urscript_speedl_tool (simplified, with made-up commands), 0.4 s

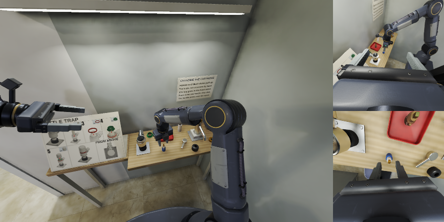R -20 599 434, 0 100 0, 89 0 46, 40. L -306 259 292, 82 43 39, 48 -12 -87, 110. Base. Camera 684, 0 62 79, 100 0 0

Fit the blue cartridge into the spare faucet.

right: speedl(in_tool([-0.002, 0.006, 0.080, 0.00, 0.00, 0.00]), a=5)
right: rq_move(161)
left: speedl(in_tool([0.000, 0.000, 0.000, 0.00, 0.00, 0.00]), a=5)
left: rq_move(0)
set_base([0.000, 0.000, 0.000])
